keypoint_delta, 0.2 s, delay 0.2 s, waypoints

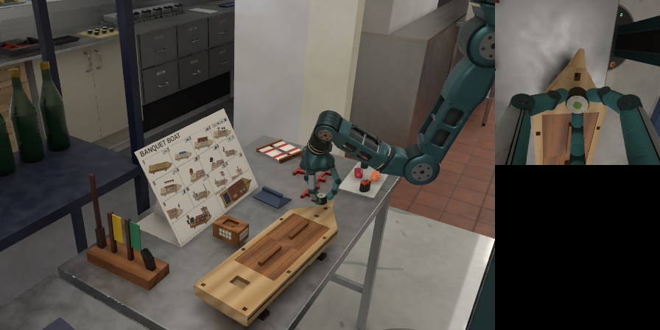R 232 710 1173, 18 98 -10, 48 -18 -86, 29, tips 0 -24 152, 20 12 152, -19 11 152. Base. Camera 831, 1 46 89, 100 -2 0

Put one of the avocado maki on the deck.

R474491412479499494491508544t500504499i495496497m505497498 B499500500
